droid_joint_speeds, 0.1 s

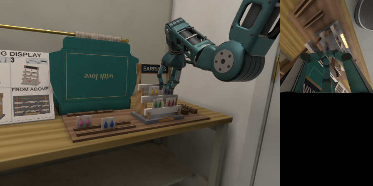R joints -1 14 105 -32 -81 -125, 542 -44 145, 26 2 -97, -56 82 -13, 5, tips 0 -10 152, 10 6 152, -9 5 152. Torso joints 748. Base. Camera -99 390 254, 89 -42 -19, -42 -90 6

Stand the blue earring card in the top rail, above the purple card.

[0.00, -0.01, 0.01, 0.00, 0.00, 0.00, 0.91, 0.000, -0.011, -0.004, 0.000, 0.000, 0.000, -0.016, 0.004, -0.003, 0.000, 0.000, 0.000, 0.00]
